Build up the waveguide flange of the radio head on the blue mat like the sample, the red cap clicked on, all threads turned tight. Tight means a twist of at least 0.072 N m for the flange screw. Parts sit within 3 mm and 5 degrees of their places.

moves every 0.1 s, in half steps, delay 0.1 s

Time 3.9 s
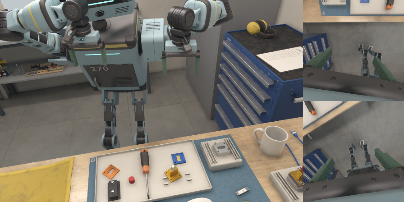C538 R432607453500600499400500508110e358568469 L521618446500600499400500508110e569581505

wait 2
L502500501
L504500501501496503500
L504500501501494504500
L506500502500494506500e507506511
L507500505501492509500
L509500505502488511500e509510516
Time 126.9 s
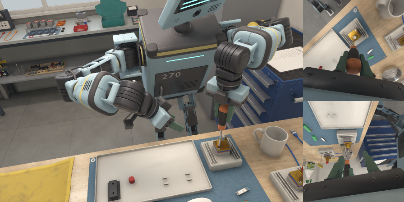C538 R512630386560575527458500591049e423608419 L550627388501600501567500426029e602583443

L498504499499618502500
L498504499499618502500
L498504499501620503500
L498504499501620503500
L498504499499618502500
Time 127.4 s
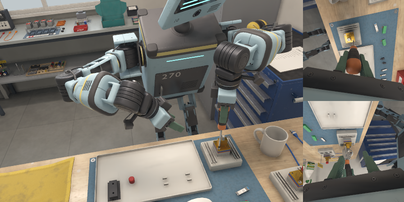C538 R512630386560575527458500591049e423608419 L550627389501600500464501407029e603587441

L498504499499616502500e505508498
L498504499501616503500
L498504499501620503500
L498502499501610503500
L498496499501562503500
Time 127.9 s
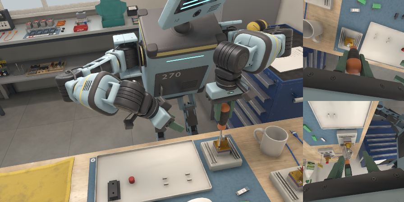C538 R512630386560575527458500591049e423608419 L550627389501600500401501488029e604590440

L498490499499506502500
L498488499497448501500
L500494500499406502500
L501498498499388502500
L501500498500386500500e496482505
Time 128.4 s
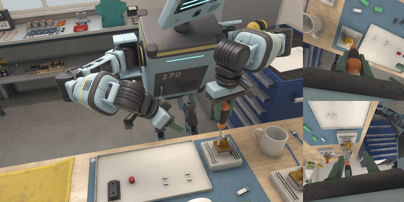C538 R512630386560575527458500591049e423608419 L550626389500600500409500458029e604590440

L501500498498384499500
L498500499498384499500
L500500500500384500500
L501498498500386500500
L503500499498384499500
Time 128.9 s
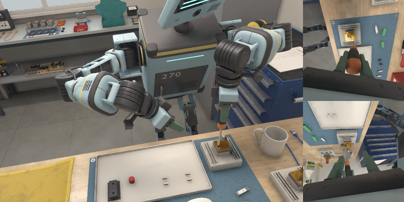C538 R512630386560575527458500591049e423608419 L550626388500600500495500400029e603586442

L502500501498384499500e500480511
L502500501498384499500
L500498500500384500500
L501498498499384502500
L503500499498386499500e496478511
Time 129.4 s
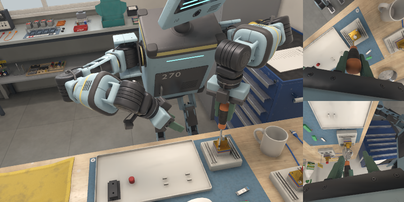C538 R512630386560575527458500591049e423608419 L550626388500600500586500448029e602582443

L502500501498384499500
L501500503500386500500
L501500503500384500500
L500498500500384500500
L500498500498386499500e487476512
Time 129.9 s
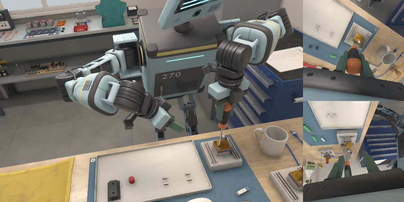C538 R512630386560575527458500591049e423608419 L550626389500600500586500552029e601577446

L502500501498384499500
L501500503500386500500
L499500502500394500500
L500498500500434500500
L500498500500476500500
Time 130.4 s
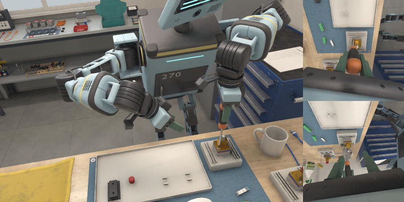C538 R512630386560575527458500591049e423608419 L550626389500600500502500600029e598571449

hold
hold
L500508500
L500516500500508500500
L500512500500548500500
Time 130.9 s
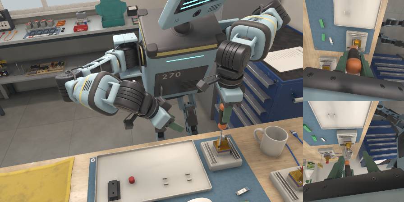C538 R512630386560575527458500591049e423608419 L550627389500600500498500600029e598571449

L500506500500592500500
L501506498502614501500e510518489
L499506497502618501500
L499506497500618500500
L499506497500618500500
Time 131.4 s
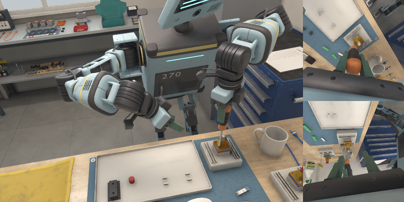C538 R512630386560575527458500591049e423608419 L550627389500600500576500565029e600575447

L499506497502618501500
L499506497502620501500
L498506499499620502500
L498506499499618502500e508514494
L496506499499618502500
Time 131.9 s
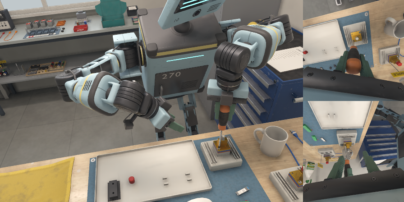C538 R512630386560575527458500591049e423608419 L550627389500600500592500461029e602581444

L496506499502618501500
L496506499501618503500
L498506499501618503500
L497506501501620503500
L497506501501620503500
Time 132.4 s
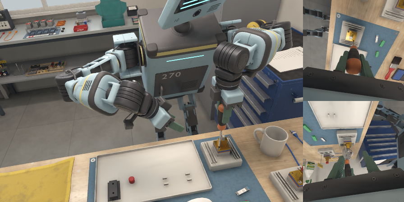C538 R512630386560575527458500591049e423608419 L550627389501600500519500402029e603585442

L497506501501620503500e508514496
L498506499501618503500
L498506499501618503500
L500506500501618503500
L500506500501618503500
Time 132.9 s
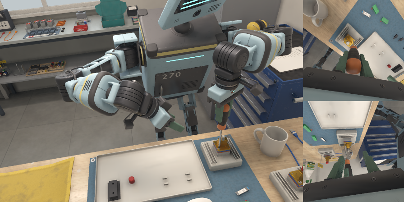C538 R512630386560575527458500591049e423608419 L550627389501600500415501448029e604589441

L500504500501608503500
L498496499501564503500
L498490499501506503500
L496490501499448502500e498484506
L497494501500406500500
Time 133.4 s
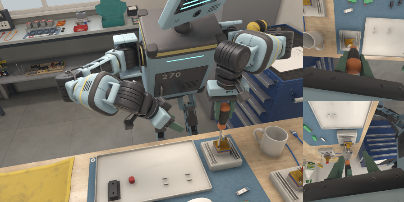C538 R512630386560575527458500591049e423608419 L550626389500600500400500497029e604592440

L500498500500386500500
L499500497498384499500
L501500498498384499500
L501500498500386500500
L501500498500384500500e497482508
